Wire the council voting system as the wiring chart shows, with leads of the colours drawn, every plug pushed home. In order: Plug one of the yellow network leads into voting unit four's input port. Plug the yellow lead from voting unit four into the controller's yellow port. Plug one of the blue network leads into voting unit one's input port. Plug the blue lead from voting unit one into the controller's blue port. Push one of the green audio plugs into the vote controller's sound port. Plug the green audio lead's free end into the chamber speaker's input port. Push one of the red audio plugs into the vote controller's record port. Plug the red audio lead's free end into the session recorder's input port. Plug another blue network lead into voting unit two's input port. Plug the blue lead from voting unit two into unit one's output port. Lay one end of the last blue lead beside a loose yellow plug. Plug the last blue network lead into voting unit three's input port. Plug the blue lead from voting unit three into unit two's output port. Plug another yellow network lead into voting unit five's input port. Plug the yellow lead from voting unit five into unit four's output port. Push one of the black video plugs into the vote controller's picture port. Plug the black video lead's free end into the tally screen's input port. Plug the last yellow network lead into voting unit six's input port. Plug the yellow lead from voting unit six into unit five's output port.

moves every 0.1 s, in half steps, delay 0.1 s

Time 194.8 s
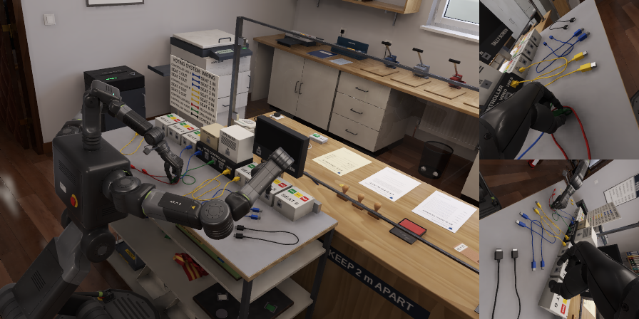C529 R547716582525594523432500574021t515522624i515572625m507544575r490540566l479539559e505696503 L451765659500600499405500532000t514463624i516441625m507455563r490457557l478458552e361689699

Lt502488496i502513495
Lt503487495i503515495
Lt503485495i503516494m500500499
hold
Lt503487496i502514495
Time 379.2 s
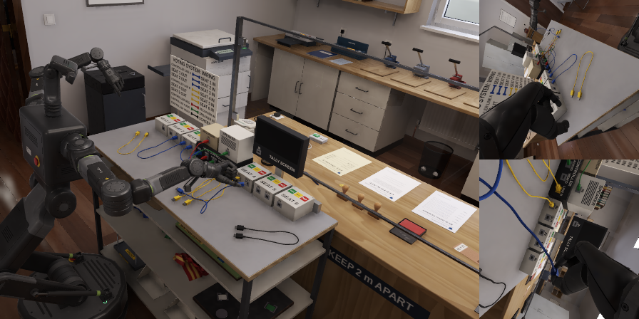C529 R522717602594533491506509599003t516533624i520557626m506545563r490543556l478541551e420704531 L355715791526594523433500574020t515478624i515429626m507457574r490460566l479461559e270690756

R458410504496478475500
R453406508497478476500
R451404510500478476500
R449404513502478477500
R448406514502480480500e487514491
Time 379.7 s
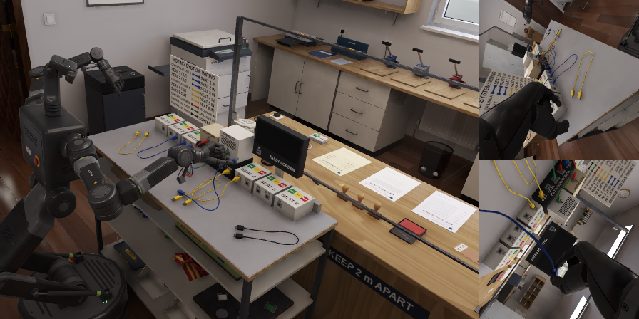C529 R509693605599513509490510599003t517533624i520557626m506545563r490543556l478541551e413705526 L355715791526594523433500574020t515478624i515429626m507457574r490460566l479461559e270690756

R446408518501480478500
R446408520501478478500
R446412520502478477500
R445410525502478477500
R445410525502476480500
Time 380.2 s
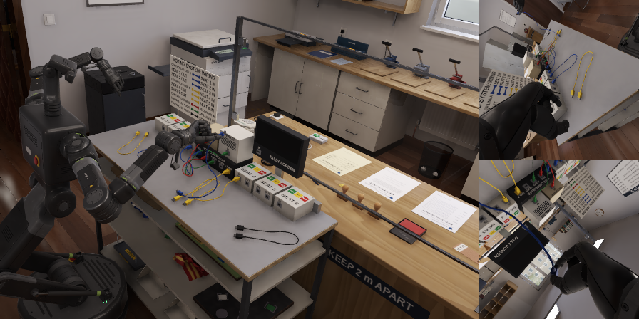C529 R495669611596493527474513596003t517533624i520557626m506545563r490543556l478541551e412707526 L355715791526594523433500574020t515478624i515429626m507457574r490460566l479461559e270689756

R447408526503474485500
R447408526507472487500
R447410529505470489500
R446410530505470489500
R447412533504470491500t505522492i500477490
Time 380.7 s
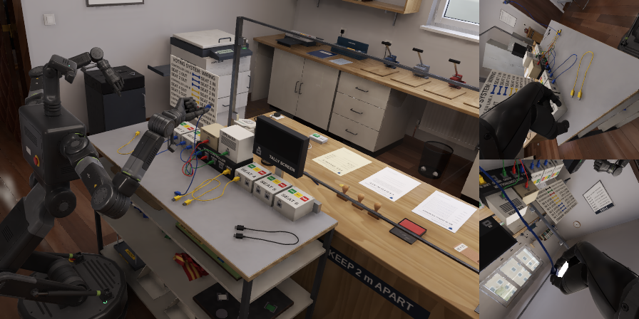C529 R482649618586483548454513588003t517533624i520557626m506545563r490543556l478541551e420704531 L355715791526594523433500574020t515478624i515429626m507457574r490460566l479461559e270689756

R444416536506470492500
R441420541507468490500
R439432545507468490500
R436440548506466492500
R439452547505464493500
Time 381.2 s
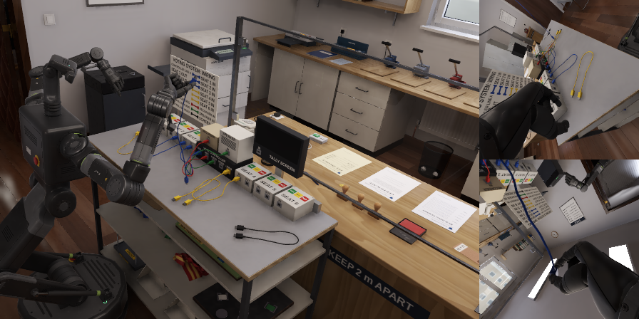C529 R467630629568474568432513573004t520532624i519557626m506545563r490543556l478541551e430697539 L355715791526594523433500574020t515478624i515429626m507457574r490460566l479461559e270689756

R441462549503460495500
R442470550504460498500
R442474554504460498500e523474533
R442482557502462497500
R441488561502462497500
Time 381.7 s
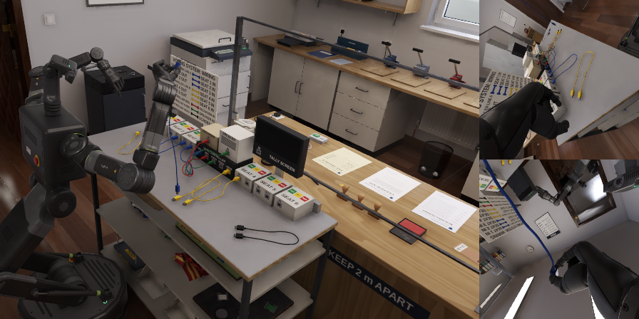C529 R450622643540471587412514546004t520532624i519557626m506545563r490543556l478541551e436691548 L355715791525594523433500574020t515478624i515429626m507457574r490460566l479461559e270690756

R440500567501462498500
R435510574500462500500
R433520577500462500500
R434528576502464501500
R435534577500468500500t501522492
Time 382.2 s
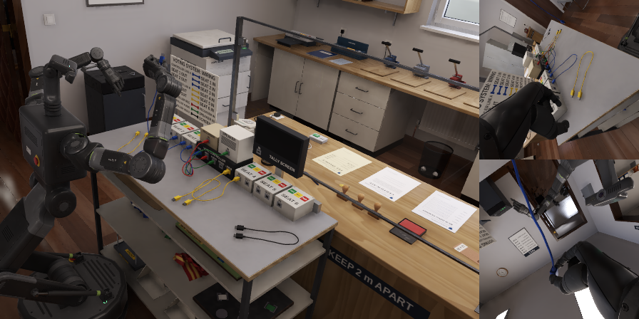C529 R431626664507470595402514512004t520532624i519557626m506545563r490543556l478541551e444688560 L355715791526594523433500574020t515478624i515429626m507457574r490460566l479461559e270690756

R437540578497470500500e526494560
R446544579493476500500
R455552581490480500500
R463556582490486500500
R466560582488488499500
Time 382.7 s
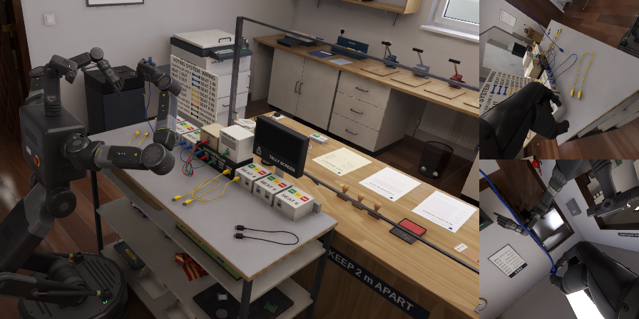C529 R419638683491476597401514494004t519533624i519557626m506545563r490543556l478541551e450688576 L355715792526594523433500574020t515478624i515429626m507457574r490460566l479461559e270690756

R465560580487494498500
R465558580484500498500
R461558578483504500500
R463560576483506500500
R465564576481506499500
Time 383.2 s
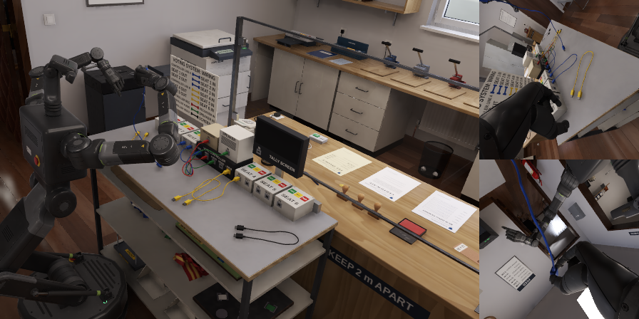C529 R410654705490490599401513492004t519533624i519557626m506545563r490543556l478541551e452685591 L355715792526594523433500574020t515478624i515429626m507457574r490460566l479461559e270690756

R466564574482506497500
R468566573481510499500
R467570570480514500500
R468570568478520504500
R467572567478522504500
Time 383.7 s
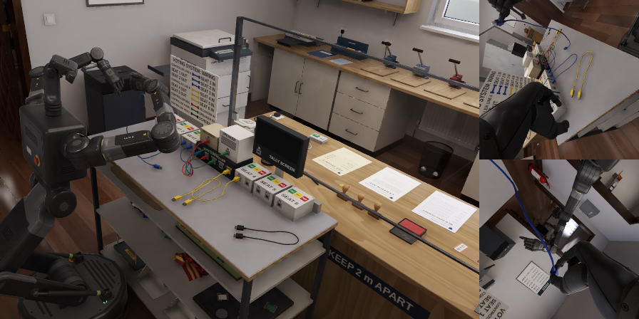C529 R402673725500507600401512499004t519533624i519557626m506545563r490543556l478541551e450678606 L355715792525594523433500574020t515478624i515429626m507457574r490460566l479461559e270690756

R468574566478524504500
R469576564478524504500
R470578562478526504500
R475580559477526505500
R480586555477526505500
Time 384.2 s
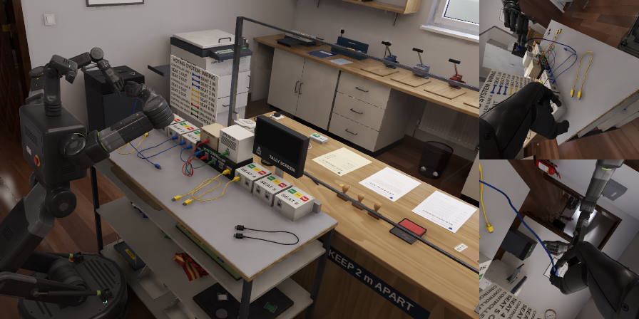C529 R395694742520527594402510518004t519533624i519557626m506545563r490543556l478541551e438660623 L354715792526594523433500574020t515478624i515429626m507457574r490460566l479461559e270690756

R484588550477526505500
R489590543477528508500
R491590540477530511500
R496592537478532514500
R497592535479530512500e434510578
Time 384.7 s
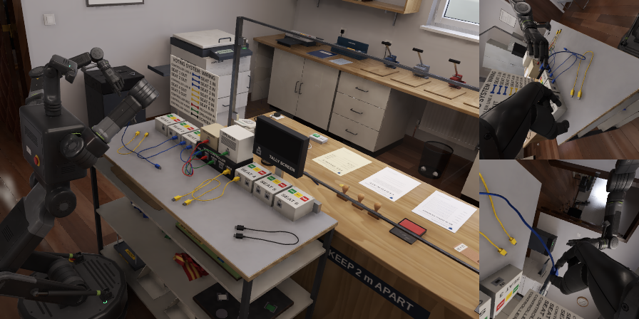C529 R393719754538548579408508539004t519533624i519557626m506545563r490543556l478541551e419653643 L354715792526594523433500574020t515478624i515429626m507457574r490460566l479461559e270690756

R499592529481528513500e446526572
R500590524481528513500t501521492i502477489e456532562
R502576518485524511500e463534552
R502558514487518508500e472528539
R503540507491512506500i504478490e480522528
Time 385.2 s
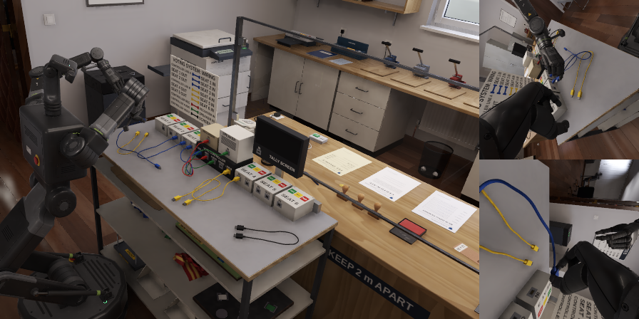C529 R394741760548563562418507556004t519532624i516557625m506545563r490543556l478541551e410660657 L355715792526594523433500574020t515478624i515429626m507457574r490460566l479461559e270690756

R502522501495508504500
R501510498
hold
hold
hold
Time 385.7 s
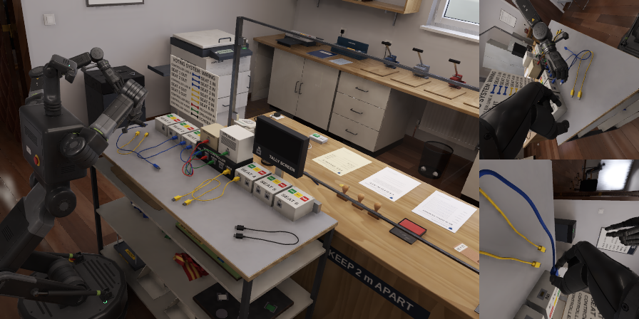C529 R394744760549565558420507559004t518532624i519557626m506545563r490543556l478541551e408662659 L355715792526594523433500574020t515478624i515429626m507457574r490460566l479461559e270689756

hold
hold
R501498496
hold
hold
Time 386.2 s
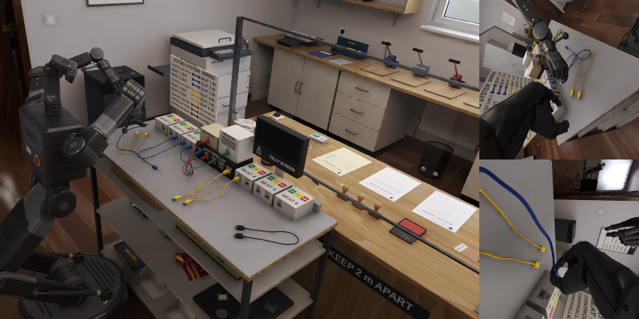C529 R394744760549565558420507559004t518532624i519557626m506545563r490543556l478541551e408662659 L355715792526594523433500574020t515478624i515429626m507457574r490460566l479461559e270689756

hold
R508510503500502500500
R516526512499504502500
R526542521500506503500e520556520
R535548530499506504500e525568520
R546544538499508504500e508562523
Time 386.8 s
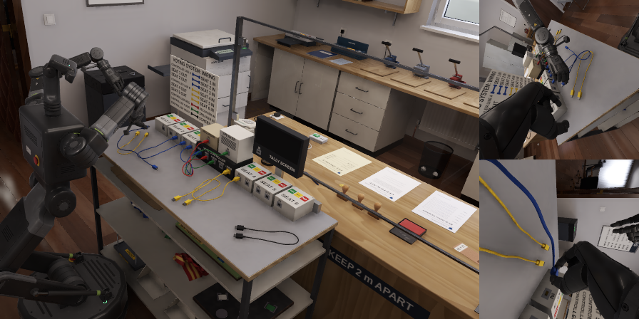C529 R399752765549566556422506562004t518532624i519557626m506545563r490543556l478541551e412671662 L354715792526594523433500574020t515478624i515429626m507457574r490460566l479461559e270690756

R550530543500506503500
R544514539500504503500
R535502530
R523498519
R511496508
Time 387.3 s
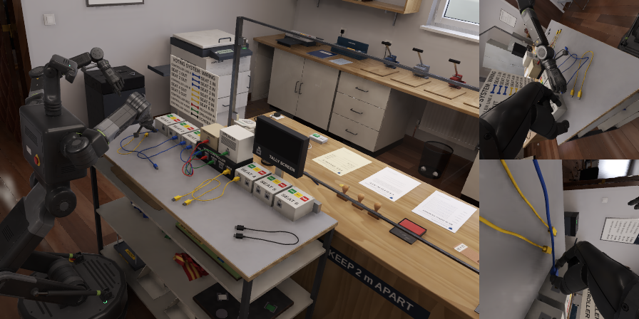C529 R409757774550568554424505564004t518532624i519557626m506545563r490543556l478541551e409680667 L354715792526594523433500574020t515478624i515429626m507457574r490460566l479461559e270690756

R506496502
hold
hold
hold
R501498498504504501500
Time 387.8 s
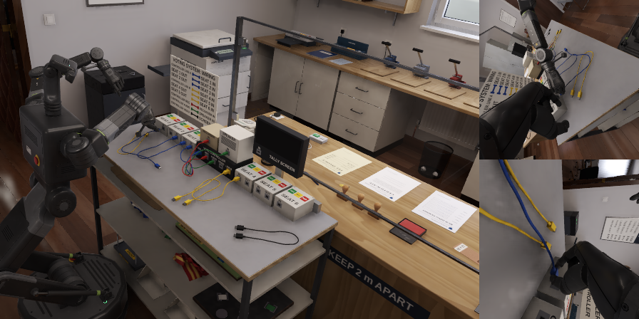C529 R410757775550568554424505564004t518532624i519557626m506545563r490543556l478541551e408680668 L355715792526594523433500574020t515478624i515429626m507457574r490460566l479461559e270689756

R507498500509508504500
R509498501511508505500
R510496503511508505500
R510496503
R509496504
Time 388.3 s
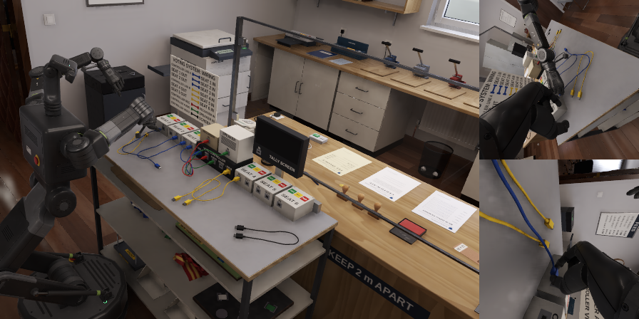C529 R412757776551565556428497569004t518532624i519557626m506545563r490543556l478541551e414685666 L355715792526594523433500574020t515478624i515429626m507457574r490460566l479461559e270690756

R508496506
R507496505
R509496504
R509496504t500521493i501477489
R508498503
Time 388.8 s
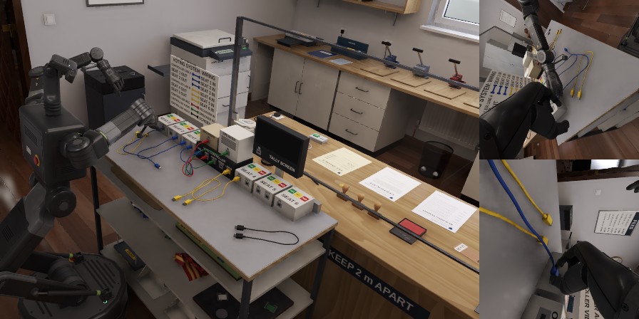C529 R413756777551565556427497569004t519532624i519557626m506545563r490543556l478541551e413686667 L354715791526594523433500574020t515478624i515429626m507457574r490460566l479461559e270689756

R508498503
hold
hold
hold
R512496501t502531487i504471484
